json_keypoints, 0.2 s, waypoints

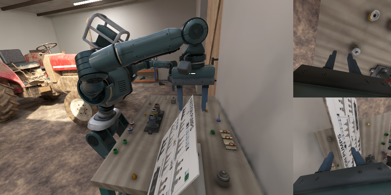R 518 -405 303, 1 0 -100, -100 2 -1, 55. L 397 366 106, 1 -1 -100, 7 -100 1, 35. Base. Camera 499 -822 495, -26 90 -35, 96 25 -9
{"right": {"points": [516.7, -405.1, 422.9, 556.0, -406.2, 303.4, 480.7, -404.7, 302.4]}, "left": {"points": [396.2, 367.1, 226.3, 399.3, 339.1, 106.5, 395.4, 393.8, 106.2]}, "base": [0.0, 0.0, 0.000]}

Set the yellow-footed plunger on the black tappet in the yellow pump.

{"right": {"points": [495.8, -390.9, 433.9, 535.0, -392.2, 314.4, 459.7, -390.6, 313.4]}, "left": {"points": [349.9, 382.2, 228.4, 352.4, 354.2, 108.5, 348.5, 408.8, 108.2]}, "base": [-0.1, 0.0, 0.000]}
